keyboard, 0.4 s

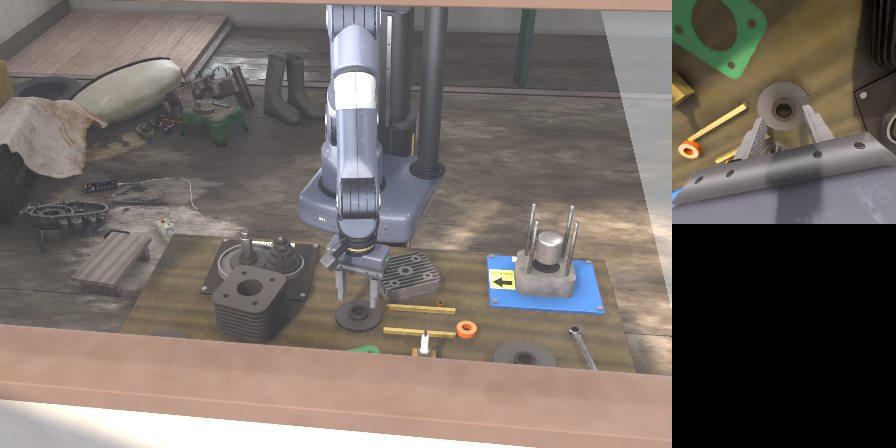R 24 908 1084, 0 100 0, -93 0 37, 54. Base. Camera 961, -1 56 83, 100 2 0

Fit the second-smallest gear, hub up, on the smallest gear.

> a1 f25 w1
